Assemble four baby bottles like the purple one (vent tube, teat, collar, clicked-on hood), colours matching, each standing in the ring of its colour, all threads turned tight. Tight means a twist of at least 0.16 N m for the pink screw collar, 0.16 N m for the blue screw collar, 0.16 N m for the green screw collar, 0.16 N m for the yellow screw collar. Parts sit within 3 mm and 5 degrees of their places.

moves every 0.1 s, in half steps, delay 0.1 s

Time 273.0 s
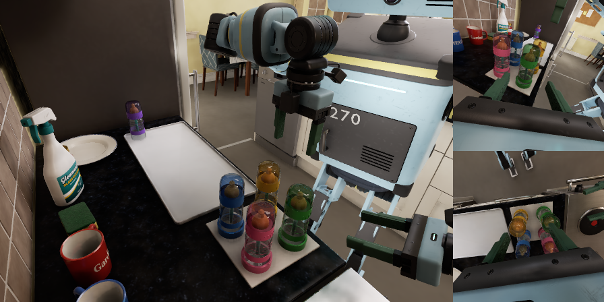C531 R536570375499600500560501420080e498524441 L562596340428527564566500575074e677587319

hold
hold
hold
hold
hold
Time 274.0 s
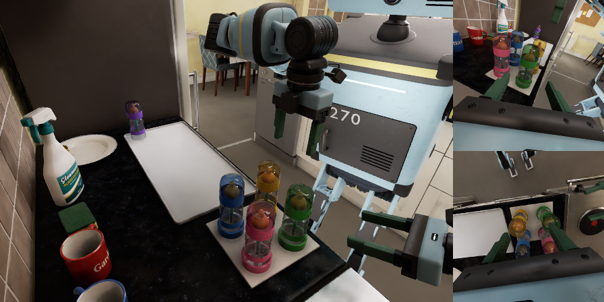C531 R536570375499600500560501420080e498524441 L562596340428527564566500575074e677587319

done
